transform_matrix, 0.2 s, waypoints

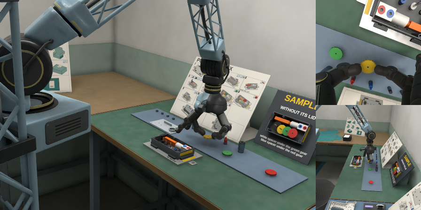R 677 -231 50, 1 -1 -100, -1 100 -1, 26, tips 0 -27 158, 30 114 166, 0 23 160, -30 108 170. Camera -465 -759 579, 79 53 -32, 57 -82 5
matrix: -1.000 -0.013 0.011 0.677 -0.013 1.000 -0.007 -0.231 -0.010 -0.007 -1.000 0.050; gripper: 0.026; thumb: 0.000 -0.027 0.158; index: 0.030 0.114 0.166; middle: 0.000 0.023 0.160; ring: -0.030 0.108 0.170

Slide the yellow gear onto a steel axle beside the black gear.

matrix: -0.997 -0.074 0.011 0.649 -0.074 0.997 -0.007 -0.207 -0.010 -0.007 -1.000 0.079; gripper: 0.012; thumb: 0.000 -0.022 0.156; index: 0.030 0.108 0.170; middle: 0.000 0.016 0.158; ring: -0.030 0.100 0.174
